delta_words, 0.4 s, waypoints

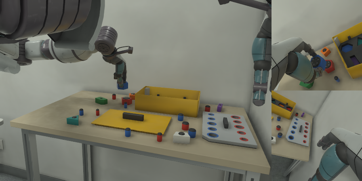R 283 114 465, 0 100 0, 58 0 81, 119, tips 21 -14 152, 30 130 154, 6 130 155. L -74 231 1024, 2 99 11, -16 11 -98, 6, tips 30 -57 150, 30 -123 154, 8 -43 95. Base. Camera 351, 0 25 97, 100 -2 0

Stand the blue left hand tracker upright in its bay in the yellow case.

R right 0 tipaway 0 L right 132 up 6 away 49 tipaway 3 cw 5 tipright 1 close 6t500494498i500506501m500500500 B500500500
